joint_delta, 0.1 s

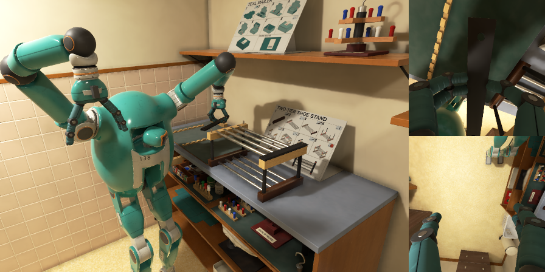R joints -10 146 40 83 -39 99 114, 400 -308 1252, 0 0 -100, -1 100 0, 126, tips 0 -75 146, 12 74 147, -12 74 147. L joints 133 44 99 138 67 61 -136, 71 502 1008, -1 -2 -100, 98 21 -1, 26, tips 0 23 129, 12 -21 130, -12 -21 130. Torso joints 469. Base. Camera 1102 -540 1485, -70 62 -36, 68 73 -4

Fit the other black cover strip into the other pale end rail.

L518404516499463535525485t500487494i500511496m500511495 B500500500
